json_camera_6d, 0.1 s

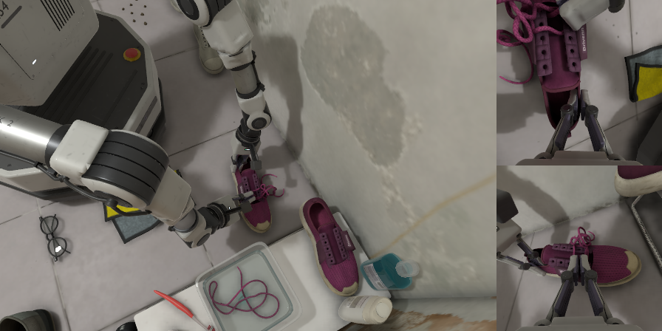R 0 92 896, 59 -26 76, 40 92 0, 2. L -37 5 962, -26 63 73, -93 3 -36, 4. Camera 947, 5 -40 -91
{"right": {"position": [0.000, 0.092, 0.896], "rotation": [0.702, -0.300, -0.646, 0.397, 0.918, 0.005], "gripper": 0.002}, "left": {"position": [-0.037, 0.005, 0.962], "rotation": [0.250, 0.773, -0.583, -0.932, 0.028, -0.362], "gripper": 0.004}}

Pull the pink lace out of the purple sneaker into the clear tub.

{"right": {"position": [-0.001, 0.093, 0.894], "rotation": [0.705, -0.299, -0.643, 0.396, 0.918, 0.007], "gripper": 0.000}, "left": {"position": [-0.037, 0.006, 0.962], "rotation": [0.238, 0.767, -0.596, -0.935, 0.016, -0.353], "gripper": 0.000}}
